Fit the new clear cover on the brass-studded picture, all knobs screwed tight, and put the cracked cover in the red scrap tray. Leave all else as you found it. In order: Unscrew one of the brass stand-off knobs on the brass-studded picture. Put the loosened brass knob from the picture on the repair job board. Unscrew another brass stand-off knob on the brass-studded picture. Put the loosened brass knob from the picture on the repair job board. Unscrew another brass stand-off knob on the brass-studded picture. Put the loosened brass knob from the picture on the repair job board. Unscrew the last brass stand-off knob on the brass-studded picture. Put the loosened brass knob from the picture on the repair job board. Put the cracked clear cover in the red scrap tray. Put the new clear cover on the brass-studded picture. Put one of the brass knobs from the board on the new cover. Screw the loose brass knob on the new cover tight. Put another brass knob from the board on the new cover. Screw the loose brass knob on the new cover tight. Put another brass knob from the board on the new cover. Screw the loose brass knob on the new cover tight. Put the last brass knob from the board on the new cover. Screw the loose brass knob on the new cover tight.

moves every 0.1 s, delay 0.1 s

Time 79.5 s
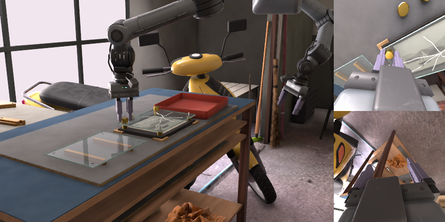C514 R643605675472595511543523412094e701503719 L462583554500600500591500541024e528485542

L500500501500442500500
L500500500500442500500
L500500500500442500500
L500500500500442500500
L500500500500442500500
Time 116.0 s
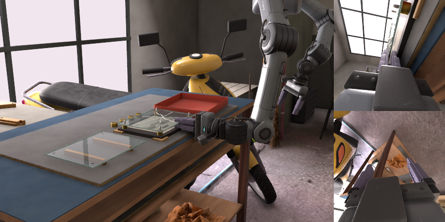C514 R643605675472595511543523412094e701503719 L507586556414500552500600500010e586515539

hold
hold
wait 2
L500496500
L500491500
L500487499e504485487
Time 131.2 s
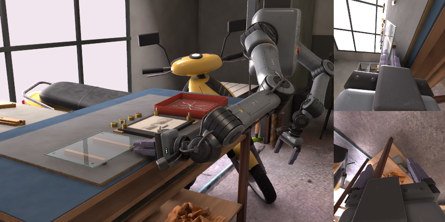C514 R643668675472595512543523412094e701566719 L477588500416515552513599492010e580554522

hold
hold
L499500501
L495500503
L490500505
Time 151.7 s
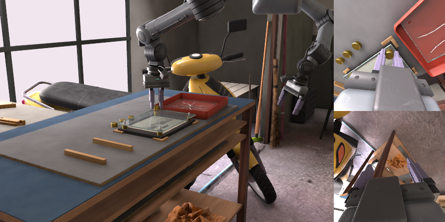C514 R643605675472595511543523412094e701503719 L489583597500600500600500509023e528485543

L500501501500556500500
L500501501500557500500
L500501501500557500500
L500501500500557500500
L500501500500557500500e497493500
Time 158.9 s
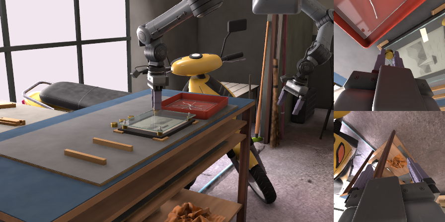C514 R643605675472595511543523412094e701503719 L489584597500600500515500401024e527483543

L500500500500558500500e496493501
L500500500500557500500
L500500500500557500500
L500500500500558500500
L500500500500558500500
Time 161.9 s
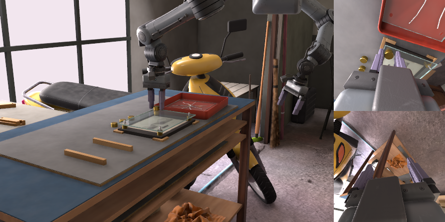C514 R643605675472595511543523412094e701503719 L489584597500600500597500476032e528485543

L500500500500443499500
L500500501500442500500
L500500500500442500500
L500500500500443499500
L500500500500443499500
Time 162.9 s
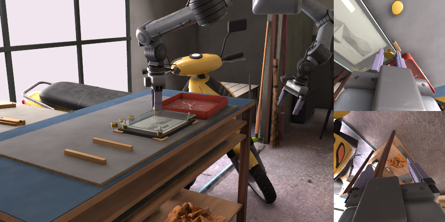C514 R643605675472595511543523412094e701503719 L489584597500600500464500593032e531490543

L500500500
hold
hold
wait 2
L500500500500524500500
L500500500500549500500
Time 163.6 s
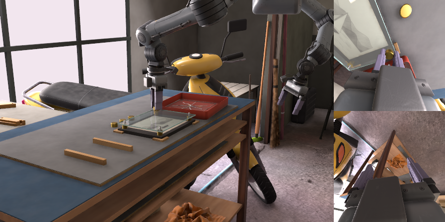C514 R643605675472595511543523412094e701503719 L489584597500600500460500592024e531490543

L500500500500557500500
L500500500500557500500
L500500500500557500500
L500500500500557500500
L500500500500557500500
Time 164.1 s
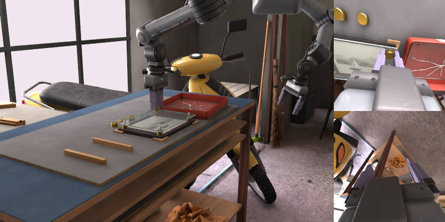C514 R643605675472595511543523412094e701503719 L489584597500600500562500578024e530488543

L500500500500558500500e496492500
L500500500500558500500
L500500500500557500500
L500500500500557500500
L500500500500557500500
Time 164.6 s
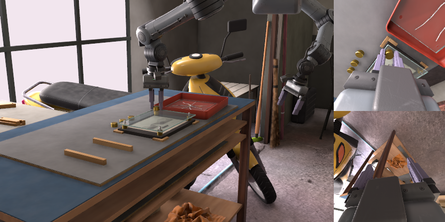C514 R643605675472595511543523412094e701503719 L489584597500600500598500480024e528485543

L500500500500557500500
L500500500501557500500
L500500500501558500500
L500500500500558500500
L500500500500557500500
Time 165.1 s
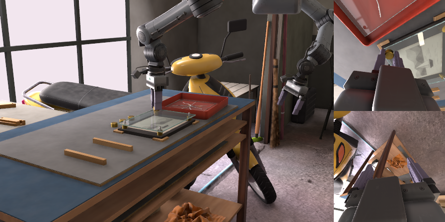C514 R643605675472595511543523412094e701503719 L489584597500600500526500404024e527483543

L500500500501557500500
L500500500501557500500e497493500
L500500500501558500500
L500500500501558500500
L500500500501557500500
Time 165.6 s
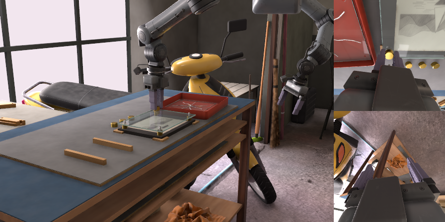C514 R643605675472595511543523412094e701503719 L489584597500600500426500433024e525481543

L500500500500557500500
L500500500500557500500
L500500500500557500500
L500500500500553500510
L500500500500533500508
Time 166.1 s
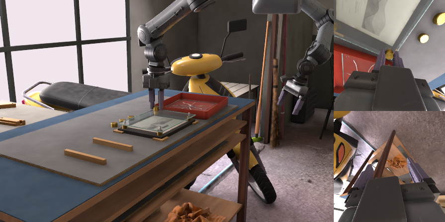C514 R643605675472595511543523412094e701503719 L489584597500600500406500534024e525479543

L500500500500512500500
hold
L500500500500496500500
L500500500500476500500
L500500500500456500500
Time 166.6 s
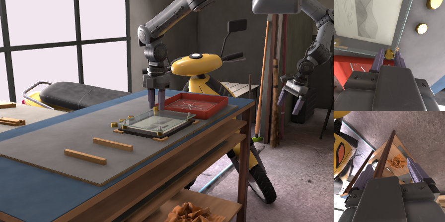C514 R643605675472595511543523412094e701503719 L489584597500600500411500546032e524478544

L500500500500447500500e500501500
L500500500500446500500
L499499500500445500500
L500500500500445500500
L501500500500446500500
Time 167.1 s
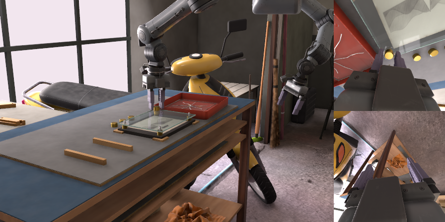C514 R643605675472595511543523412094e701503719 L488584597500600500414500449032e525480543

L501500500500446500500
L500500500500445500500
L499500500500445500500
L500500500500446500500
L500500500500450500468
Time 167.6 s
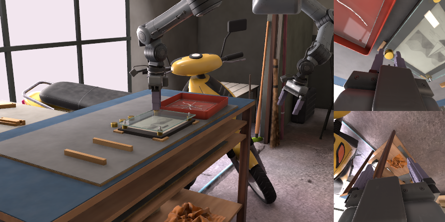C514 R643605675472595511543523412094e701503719 L489584597500600500501500400032e527482543

L500500500500469500500
L500500500500489500500
hold
hold
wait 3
L500500500500524500500e497495501
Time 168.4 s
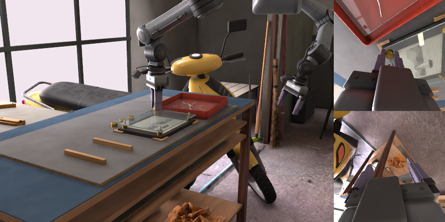C514 R643605675472595511543523412094e701503719 L489584597500600500538500408024e527483543

L500500500500548500500
L500500500500555500500
L501500500500556500500
L500500500500557500500
L500500500500557500500
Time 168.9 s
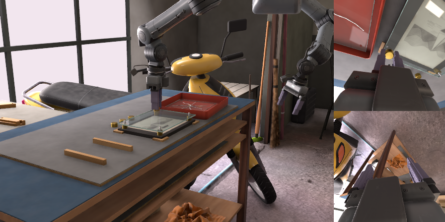C514 R643605675472595511543523412094e701503719 L489584597500600500462500408024e526481543

L500500500500557500500
L500500500500557500500
L500500500500557500500
L500500500500555500500
L500500500500539500500
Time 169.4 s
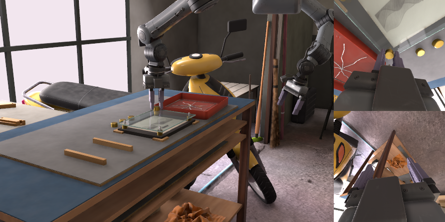C514 R643605675472595511543523412094e701503719 L489584597500600500401500489024e525480543

L500500500500521500500
L500500500500510500500
hold
hold
L500500500500500500514
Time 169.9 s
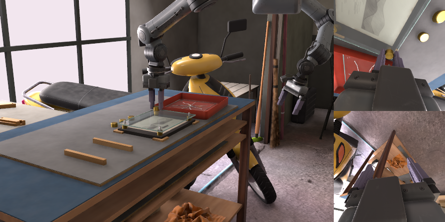C514 R643605675472595511543523412094e701503719 L489584597500600500404500528024e525479543

hold
hold
hold
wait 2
L500499500500499500500
L500494500500489500500
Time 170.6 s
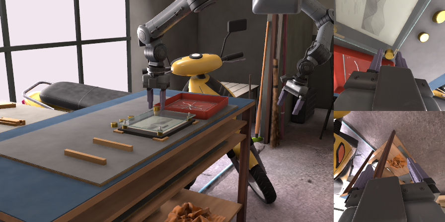C514 R643605675472595511543523412094e701503719 L489584597500600500404500528038e525479543

L499489499500477500503e500494497
L494488495500463500500e500495498
L489489491500452500500e502497497
L484494487500446500500e501497498
L479498483500445500500e499500501
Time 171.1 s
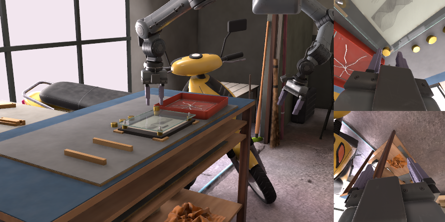C514 R643605675472595511543523412094e701503719 L486579595500600500403500474041e525477542

L477500482500444500500
L478500482500444500500
L478500482500444500500
L477500483500445500500
L477500483500445500500
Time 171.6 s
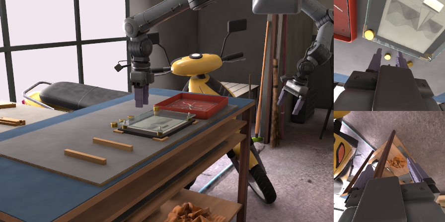C514 R643605675472595511543523412094e701503719 L474578585500600500477500403041e525478543

L477500482500444500500
L478500482499444500500
L478500483499445500500
L477500483500445500500
L478501482500444500500
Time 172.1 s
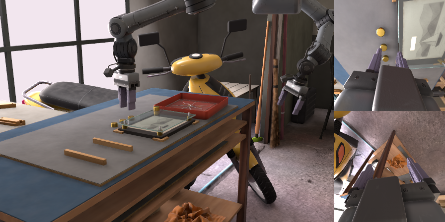C514 R643605675472595511543523412094e701503719 L461578576500600500574500433041e522482547

L479503484500444500500
L482506486499445500500
L490514492499447500500
L497522498500450500500
L500520500500461500500
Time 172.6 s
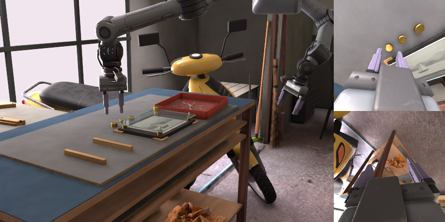C514 R643605675472595511543523412094e701503719 L451582568500600500595499532041e518487556

L500513500499474500500
L499506499499487501500
hold
L501500500500500500500
hold
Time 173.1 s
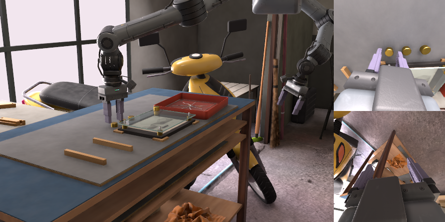C514 R643605675472595511543523412094e701503719 L451588568500600500572500569041e518491560

L499501500
L500507500
L500512500
L501510501
hold
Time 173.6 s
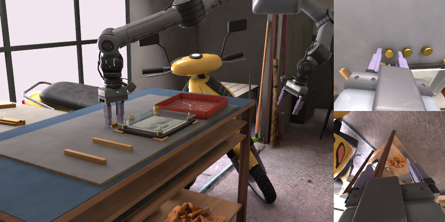C514 R643605675472595511543523412094e701503719 L451591568500600500572500569041e517492562

hold
L499500499500500500460
L500500500
hold
hold
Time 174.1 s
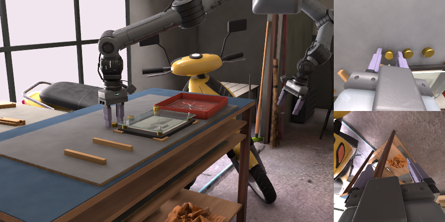C514 R643605675472595511543523412094e701503719 L451592568500600500573500569033e517492562

hold
hold
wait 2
L500496500
L499492500500498500500
L499488500500490500500
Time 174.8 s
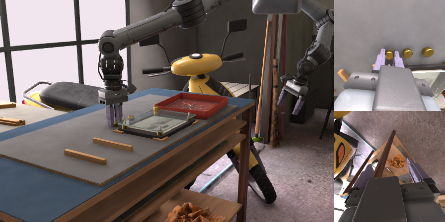C514 R643605675472595511543523412094e701503719 L451591568500600500572500569024e518492561

L500485500500479500500
L501479499500465500500
L501474498500455500500e504492487
L506479492500450500500
L511487486501447500500
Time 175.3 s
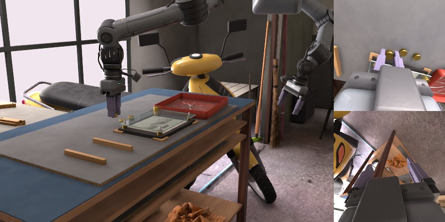C514 R643605675472595511543523412094e701503719 L451581568500600500530500595024e519489556

L517495479501446499500
L519499476500447499500
L518501477500448500500
L516502480500452500500
L510506488500463500500
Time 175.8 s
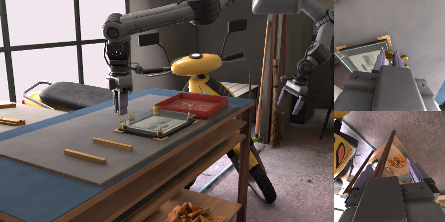C514 R643605675472595511543523412094e701503719 L460578557500600500435500576024e528490545

L503509496500476500500
L500507500500488500500
L500503500
hold
hold
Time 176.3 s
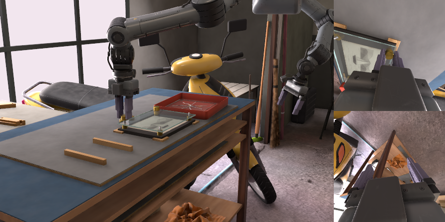C514 R643605675472595511543523412094e701503719 L462581554500600500410500544024e531491544

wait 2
L500500499
L500502499
L500504500
L500506500
L499505500
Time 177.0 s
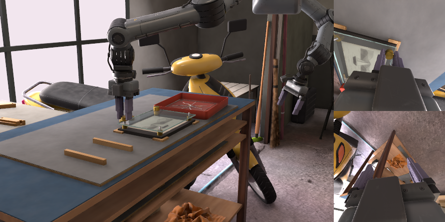C514 R643605675472595511543523412094e701503719 L462582553500600500410500545024e531492544

L499503500
hold
hold
L500501500500524500500
L500501500500549500500
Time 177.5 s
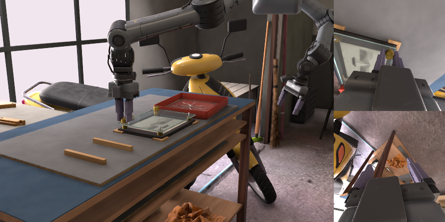C514 R643605675472595511543523412094e701503719 L462583553500600500413500549024e531492544

L500501500500558500500
L499501500500559500500
L499501500500559500500
L499501500500558500500
L500501500500558500500
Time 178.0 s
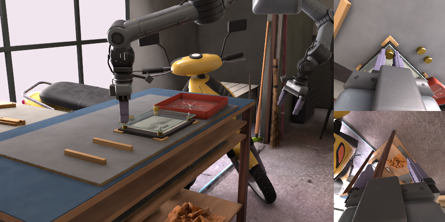C514 R643605675472595511543523412094e701503719 L462583553500600500504500600024e529489543

L500501500500558500500
L499501500500559500500
L499501500500559500500
L499501500501558500500
L500501500501558500500
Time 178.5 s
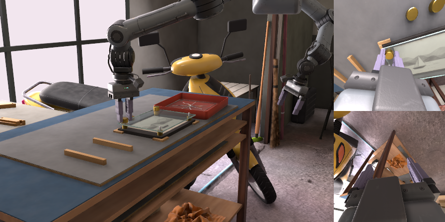C514 R643605675472595511543523412094e701503719 L462583553500600500592500540024e528485543

L500501500500558500500
L500501500500558500500e496492500
L499501500500559500500
L499501500500559500500
L499501500500558500500
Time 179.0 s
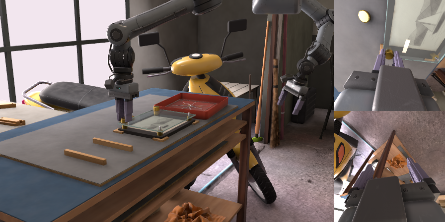C514 R643605675472595511543523412094e701503719 L462584553500600500576500435024e527482542

L500501500500558501500
L500501500500558501500
L499501500500558500500
L499501500500558500500
L499501500500559500500
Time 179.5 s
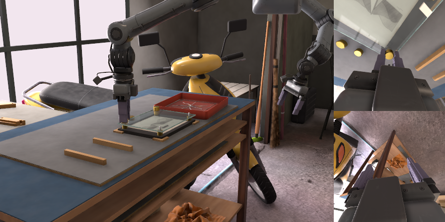C514 R643605675472595511543523412094e701503719 L462584553500600500475500403024e526479542

L500501500500558500500
L500501500500558500500
L500501500500558500500
L500501500500554500510
L500501500500534500508
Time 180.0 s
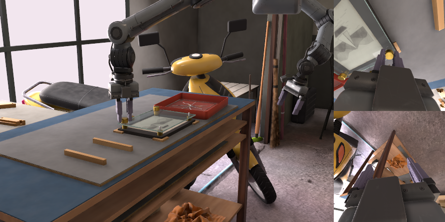C514 R643605675472595511543523412094e701503719 L462584553500600500402500479024e524476542

hold
hold
hold
L500501501
L499500501501496500500
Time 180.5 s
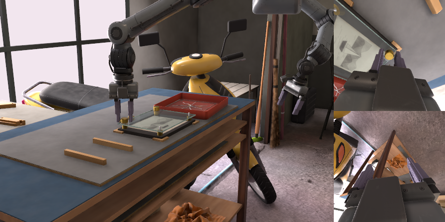C514 R643605675472595511543523412094e701503719 L462584553500600500400500499032e524476543

L499500500500475500500
L500500500500453500500
L501500500500444500500
L501500499500442500500e501502499
L500500500500441500500
